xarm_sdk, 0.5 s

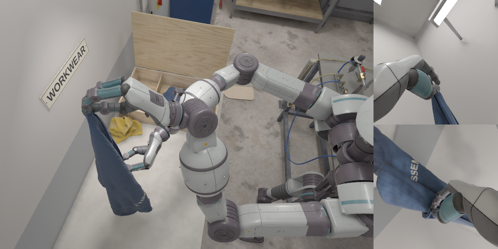R 888 177 1314, 93 37 -9, -37 93 0, 0, tips 23 54 151, 33 67 154, 6 66 152. L 868 218 1715, 91 33 -26, -25 -8 -97, 0, tips 23 -53 151, 31 -72 154, 6 -70 153. Base. Camera 626 497 2146, 5 -54 -84, -98 -19 6
right.set_servo_cartesian([887.7, 177.0, 1313.9, 177.3, 84.9, -161.2])
right.set_gripper_position(0)
right.move_thumb(22.7, 53.8, 150.8)
right.move_index(33.4, 67.1, 153.6)
right.move_middle(5.8, 65.7, 152.1)
left.set_servo_cartesian([867.8, 218.2, 1715.3, -105.1, 0.2, -70.2])
left.set_gripper_position(0)
left.move_thumb(22.7, -52.9, 150.8)
left.move_index(31.3, -71.9, 154.4)
left.move_middle(5.9, -70.4, 152.9)
base.move(0.0, 0.0, 0.0)

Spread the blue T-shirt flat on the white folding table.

right.set_servo_cartesian([892.5, 160.9, 1328.7, 205.1, 83.7, -132.5])
right.move_thumb(25.7, 79.8, 137.8)
right.move_index(29.2, 47.0, 144.9)
right.move_middle(6.3, 59.4, 149.1)
left.set_servo_cartesian([855.6, 218.0, 1710.7, -106.2, 0.5, -71.2])
left.move_thumb(25.6, -79.3, 138.1)
left.move_index(28.6, -50.1, 144.9)
left.move_middle(6.8, -63.1, 149.8)
base.move(0.1, 0.1, 0.0)
